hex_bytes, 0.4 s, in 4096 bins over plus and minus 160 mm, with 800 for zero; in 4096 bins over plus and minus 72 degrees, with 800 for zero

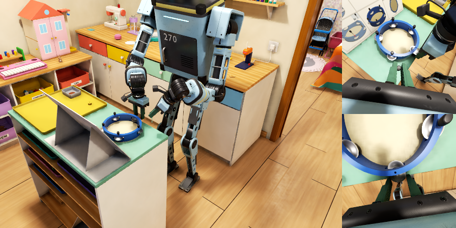R -153 796 1223, 0 100 -1, -78 1 63, 39. L -75 710 1105, -63 76 15, 24 1 97, 11. Base. Camera 1608, 1 54 84, 100 -3 0

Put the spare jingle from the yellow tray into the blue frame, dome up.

8807FF811800800800AB8800800800800800800FFF800800800
